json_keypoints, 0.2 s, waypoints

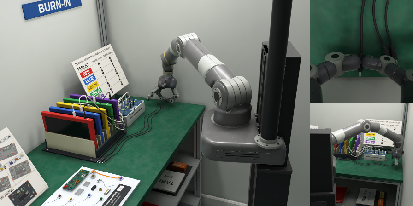R 422 -664 31, 9 -4 -100, 98 -19 10, 1, tips 0 -13 158, 30 114 165, 0 11 160, -30 115 164. Base. Camera 108 1139 854, 19 -89 -41, -98 -18 -6
{"arm": {"points": [411.0, -659.4, 150.6, 411.9, -661.9, 30.2, 432.1, -666.0, 32.2], "thumb": [0.0, -13.4, 157.7], "index": [30.3, 114.0, 165.2], "middle": [0.0, 10.6, 159.9], "ring": [-30.3, 115.4, 164.3]}, "base": [0.0, 0.0, 0.000]}

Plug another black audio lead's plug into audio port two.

{"arm": {"points": [407.3, -654.8, 162.3, 409.0, -658.4, 41.9, 428.5, -662.6, 44.0], "thumb": [0.0, -7.6, 154.6], "index": [30.3, 111.0, 167.2], "middle": [0.0, -0.4, 153.9], "ring": [-30.3, 111.4, 167.3]}, "base": [0.1, -0.1, 0.000]}
